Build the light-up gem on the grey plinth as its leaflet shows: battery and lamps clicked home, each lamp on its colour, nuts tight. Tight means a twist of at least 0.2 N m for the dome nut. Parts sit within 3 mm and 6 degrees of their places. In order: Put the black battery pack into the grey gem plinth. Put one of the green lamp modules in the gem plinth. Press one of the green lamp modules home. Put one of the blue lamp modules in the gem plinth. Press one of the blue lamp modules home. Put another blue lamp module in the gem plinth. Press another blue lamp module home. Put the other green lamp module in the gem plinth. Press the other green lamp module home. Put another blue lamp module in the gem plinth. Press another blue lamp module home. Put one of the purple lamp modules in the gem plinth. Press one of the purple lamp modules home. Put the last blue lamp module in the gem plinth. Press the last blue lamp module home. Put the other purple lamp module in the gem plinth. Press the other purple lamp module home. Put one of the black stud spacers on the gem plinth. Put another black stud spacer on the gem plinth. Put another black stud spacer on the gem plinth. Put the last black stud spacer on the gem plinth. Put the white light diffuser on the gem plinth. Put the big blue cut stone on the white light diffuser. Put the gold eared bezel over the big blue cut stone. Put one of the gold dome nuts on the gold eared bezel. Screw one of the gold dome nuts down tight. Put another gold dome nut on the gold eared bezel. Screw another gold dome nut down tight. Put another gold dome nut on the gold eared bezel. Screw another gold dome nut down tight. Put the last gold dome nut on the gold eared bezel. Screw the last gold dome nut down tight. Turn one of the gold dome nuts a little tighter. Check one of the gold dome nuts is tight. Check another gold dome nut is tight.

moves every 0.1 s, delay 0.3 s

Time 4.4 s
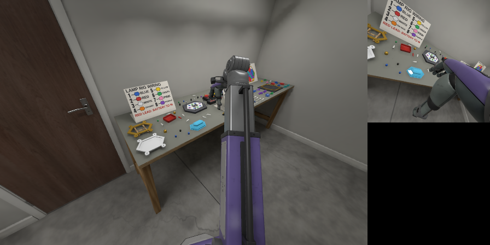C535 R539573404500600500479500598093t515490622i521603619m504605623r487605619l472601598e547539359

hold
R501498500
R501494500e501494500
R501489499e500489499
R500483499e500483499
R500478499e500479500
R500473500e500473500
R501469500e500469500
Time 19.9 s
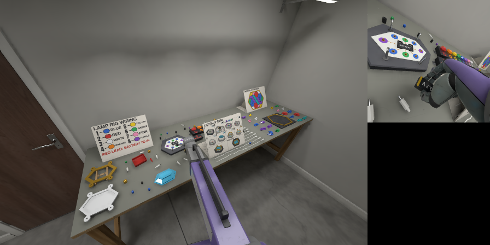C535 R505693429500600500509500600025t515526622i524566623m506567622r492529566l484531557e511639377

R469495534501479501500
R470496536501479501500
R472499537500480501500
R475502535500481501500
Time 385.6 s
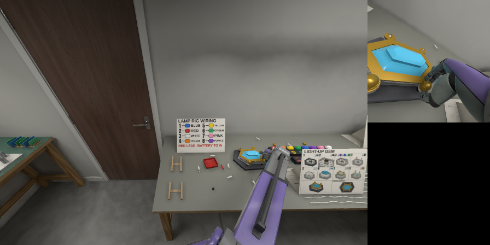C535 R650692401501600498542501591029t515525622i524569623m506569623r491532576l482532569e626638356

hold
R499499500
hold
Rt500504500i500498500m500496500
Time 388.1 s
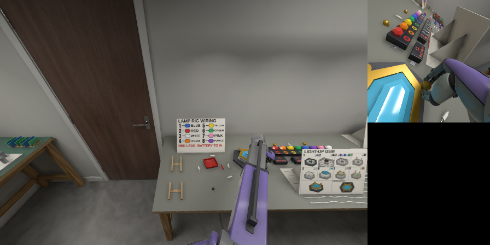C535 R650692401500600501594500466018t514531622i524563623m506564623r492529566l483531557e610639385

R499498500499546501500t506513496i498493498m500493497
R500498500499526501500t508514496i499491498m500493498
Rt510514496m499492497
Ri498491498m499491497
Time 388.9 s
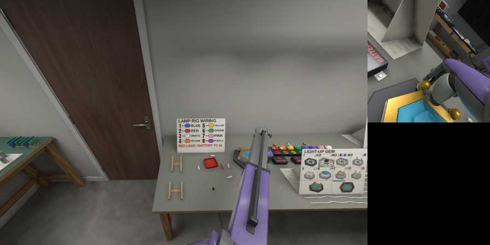C535 R650692401500600500522499403015t511532621i525563623m506562622r492529565l483531556e626639406

R502499500501474500500t500499500r499500500
R501499500501456500500i500501500m500501500r500500499
R500499500500445500500t501499500i500502500m500501500r500500499
R499499500500442499500t500497500i500506500m500503500
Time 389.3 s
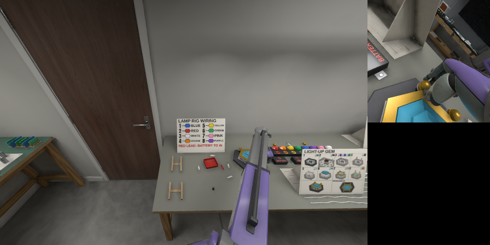C535 R650691401500600499526499404017t510531622i525564623m506562622r492529565l483531556e626639406

R499499499500442499500t501495500i500506500m501506500r500500503l500499503
R498499499500442499500t503495500i499503500m501506500r500501505l499500505
R499499499500442499500t504496500m500503500r500501505l499501510
R499499499501442499500t503499500
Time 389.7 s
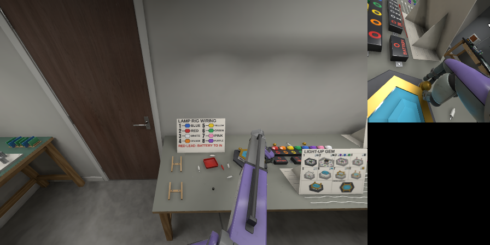C535 R650692401499600500578500438022t511528622i525566623m506566623r492528565l483531557e614639394

R500499498501442500500t502501500m500499500r499501503l500501504
R500498499501442500500r499501503l500501502
R500498499501443499500t500501500r499501503l500501502
R500498499502443499500r500501503l500501502
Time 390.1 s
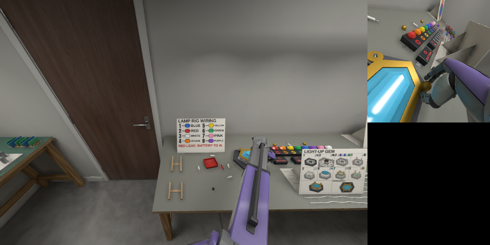C535 R650692401500600499600501509031t514524622i524570623m506570623r492529571l482531565e609639375

R501498499502443500500r500501503
R500498500501442501500l501500502
R498498501501442501500i502498499r500500502l501500503
R500498500501445500500l500500501
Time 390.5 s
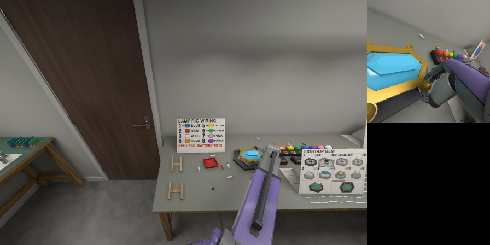C535 R650692401500600498566501575030t515525622i523571624m506570623r491531575l481532567e618638360

R500498500502463501500l500500501
R500499500501483501500l500500501
hold
Ri499501500
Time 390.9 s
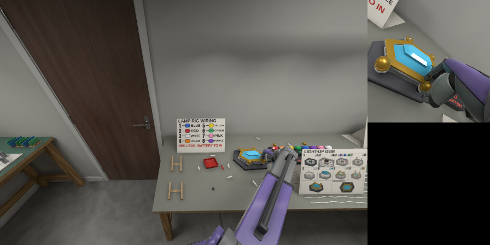C535 R650691401501600499497501600029t515525622i524569623m506570623r491531578l482532569e636638357

hold
Rt500503500i500499500m500497500
R500499499500501500500t500507500i500495500m500495500
Rt500505500i500492500m500495500
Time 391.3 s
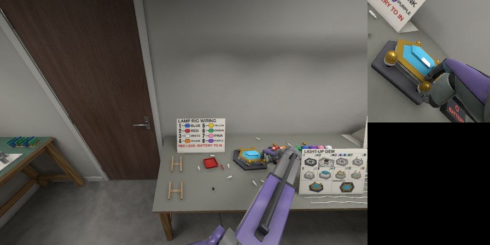C535 R650691401500600500482500598029t515525622i524570623m506570623r491531578l482532570e640639358

R499499499500501500500t500504500i500492500m500495500
R499499500500502500500t500499500i500497500m500495500
R499499500500503500500t501505498i499500500m500498499r500500499
R499500499500515500500t501512496i499498499m500496498r500499496l501499497
R499500499500534500500t502515495i499497499m500495497l502499496
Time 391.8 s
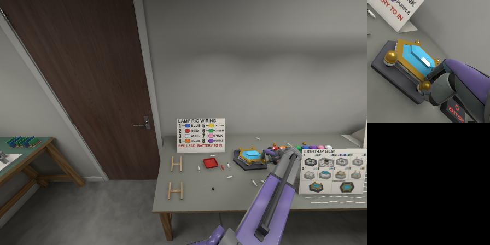C535 R650691401500600500483500599020t515529622i524564623m506565623r491531578l482532570e640639358

R499499499500549500500t502511497r500499496
R499498500500556499500t503511497i499495499r500499496l502500496
R499498501500557499500t504512496i499493498m499494498r500499496l501499496
R498498501501558499500t505512496i499492498m499494498r500499496l501499496
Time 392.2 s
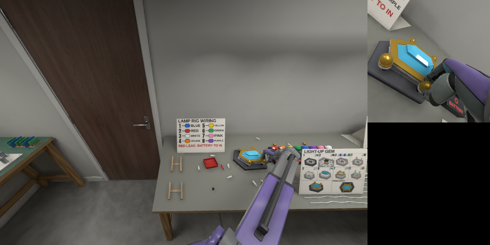C535 R650692401500600500496500600019t514530621i524564623m506565623r491531577l482532568e635639356

R498498501501557498500t507512496r500499496l501499496
R498498501500557498500r500499496l501500497
R499498502499558499500t510512496r500499496l500500497
R499498502499559499500r500499496
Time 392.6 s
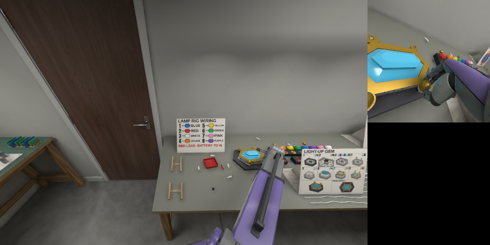C535 R650692401499600499571501571017t511532621i524564623m506564622r492529572l483531562e618638360

R500498501499558499500
R500498500499558499500r500500497l500501499
R500498501499558499500
R500499502499558500500
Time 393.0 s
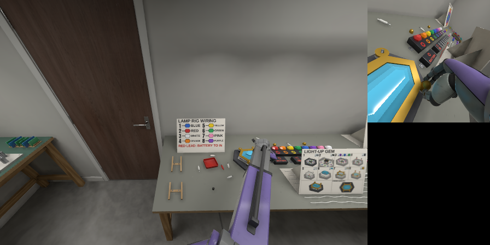C535 R650692401499600500600501503017t514532621i524564623m506563622r492528568l483530558e609639375

R500499501499558500500r500501497
R500499500500558501500
R501498500499547501500
R501498500499526501500t509514496l501500500
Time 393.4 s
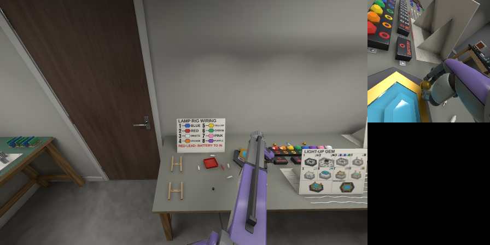C535 R650692401501600501574500433017t515531621i524564623m506563622r492528566l483531557e614639395

Rt505513496i498493498
Rt504511497i498494499m500495499
Rt503512496m500495498
Rt503513496m500494498
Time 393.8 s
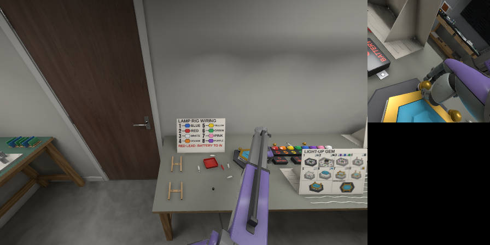C535 R650692401501600500524500403017t516531621i524564623m506564622r492529564l483531557e626639406

Ri498493498
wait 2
R499499499500501500500t501507498i499497499m500497499r500500499
Rt501500500i500500501m500501500r500500501
Rt500499500r499500500
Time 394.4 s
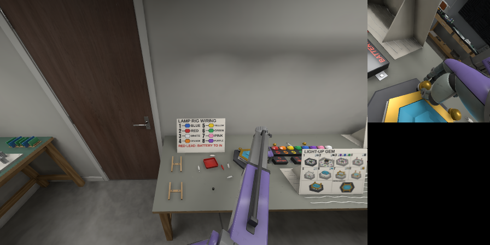C535 R650692401500600500523500403017t517531622i524564623m506563623r492529564l483531556e626639406

R500498499i500501500m500501500r500500499
R500492499t500499500m500501500r500500499
R500485500500498500500i500502500m500502500
R503480500500493500500t500495500i500505500m500505500r500500501l500500501
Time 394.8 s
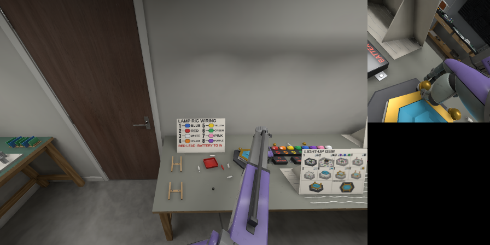C535 R650691401500600500522500403020t517530622i524565623m506565623r492529565l483531556e627639406

R506480501500488500500t499492500i500508500m500508500r499501505l499500502
R509487502500484500500r499501506l499500508
R511494504500481499500l500499508
R514498505500480499500m501502500r500502508l500501507
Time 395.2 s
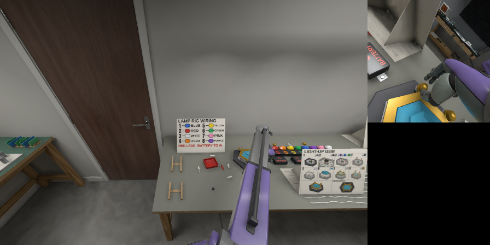C535 R651686401500600500528500404027t517527622i524569624m506568623r492529565l483531557e626635406

R516499506500481499500r500502507l500501503
R519500506500481500500t499500500r500501504l500501502
R520501507500481500500r500500502l500501505
R520502507501481500500
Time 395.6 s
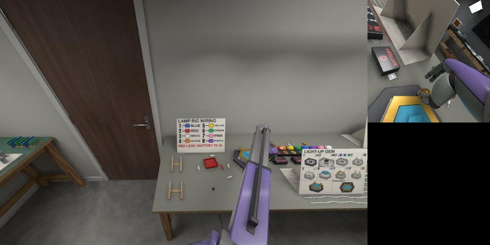C535 R656684403500600500550500414038t516521622i524574623m506574623r492530574l482531565e625633404

R518502506501483499500
R514501504501486499500
R510500502500491499500
hold
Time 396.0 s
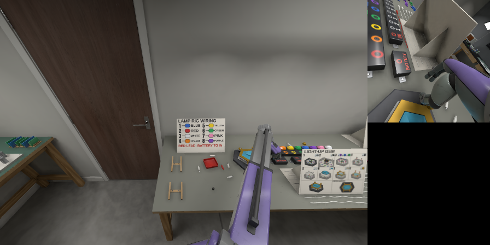C535 R663685406500600500570500429038t515521622i524574623m507574623r492531578l482532569e627633403

hold
hold
B501500500
B506495499
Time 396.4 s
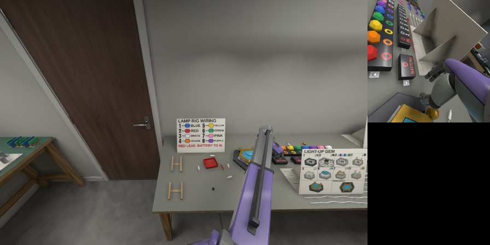C535 R667685407500600499577499437038t515521622i524574623m507574623r492531578l482532570e629634401

B514485496
R501501502 B524474494
B532465492
B538459490
B542455489
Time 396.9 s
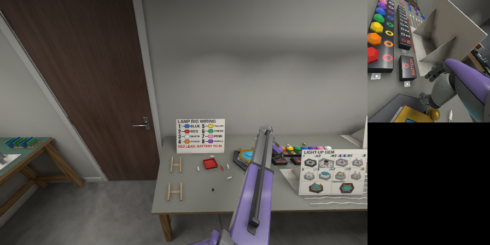C535 R667684408501600500577499437038t515521622i524574623m507574623r492531578l482532570e630634402

B542456489
R500499499500499500500 B540458489
R499498498 B535463491
B527471493
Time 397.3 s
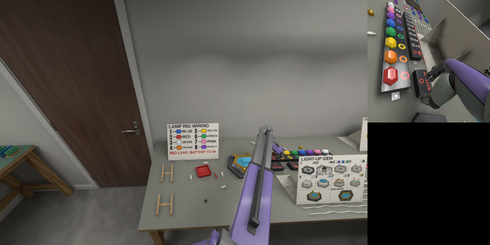C535 R667685407501600500577499437038t515521622i524574623m507574623r492531578l482532570e629634401

B517482495
hold
hold
hold
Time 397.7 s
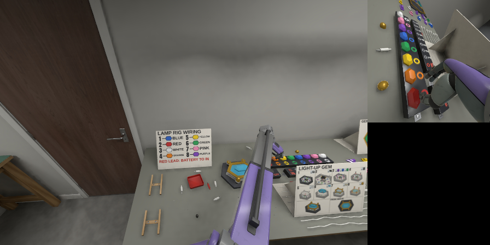C536 R667686407500600499578499437038t515521622i524574623m507574623r492531578l482532570e628634400

hold
hold
R500499501500497500500
R500500502500494500500
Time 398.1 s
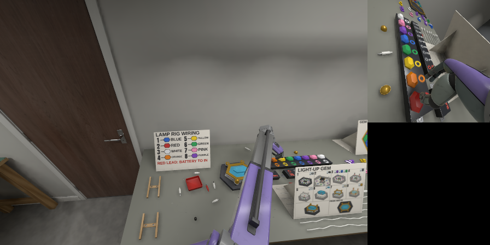C535 R667685407501600500578499437038t515521622i524574623m507574623r492531578l482532570e629634401

R501501506500488500500
R502503509500483500500
R502504511500480500500
R502505511501479500500
